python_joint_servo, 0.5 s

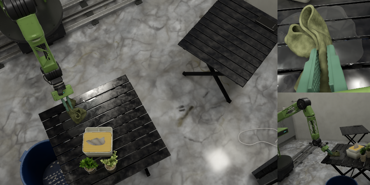R joints 4 65 108 0 -47 170, 997 -65 522, 81 -5 -59, 4 -99 14, 13. Torso joints 489. Camera 1805 -63 2257, -37 20 -91, 50 87 -1
arm.servo_j([0.070, 1.139, 1.889, -0.008, -0.829, 2.967])
arm.gripper.move(0.013)
torso.move(0.489)

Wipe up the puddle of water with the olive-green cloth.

arm.servo_j([0.122, 1.154, 1.796, -0.006, -0.756, 2.966])
arm.gripper.move(0.008)
